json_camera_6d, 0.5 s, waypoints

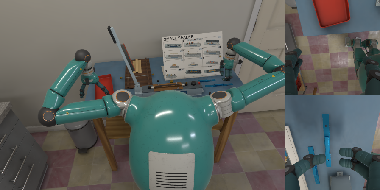R 521 -111 1202, 4 74 67, 5 67 -74, 24, tips 0 -21 129, 12 20 130, -12 20 131. L -260 -1 1021, 8 75 66, 99 0 -11, 126, tips 0 75 145, 12 -74 147, -12 -74 147. Base. Camera 826, -8 -75 -66
{"right": {"position": [0.521, -0.111, 1.202], "rotation": [0.998, -0.064, 0.016, 0.054, 0.666, -0.744], "gripper": 0.024, "thumb": [0.000, -0.021, 0.129], "index": [0.012, 0.020, 0.130], "middle": [-0.012, 0.020, 0.131]}, "left": {"position": [-0.260, -0.001, 1.021], "rotation": [0.085, -0.664, 0.743, 0.993, -0.001, -0.114], "gripper": 0.126, "thumb": [0.000, 0.075, 0.145], "index": [0.012, -0.074, 0.147], "middle": [-0.012, -0.074, 0.147]}, "base": [0.000, 0.000, 0.000]}

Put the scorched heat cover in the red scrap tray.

{"right": {"position": [0.331, -0.098, 1.184], "rotation": [0.997, -0.074, 0.007, 0.054, 0.653, -0.755], "gripper": 0.026, "thumb": [0.000, -0.022, 0.129], "index": [0.012, 0.021, 0.130], "middle": [-0.012, 0.021, 0.130]}, "left": {"position": [-0.261, -0.002, 1.021], "rotation": [0.085, -0.664, 0.743, 0.993, -0.002, -0.114], "gripper": 0.126, "thumb": [0.000, 0.075, 0.145], "index": [0.012, -0.074, 0.147], "middle": [-0.012, -0.074, 0.147]}, "base": [0.000, 0.000, 0.000]}
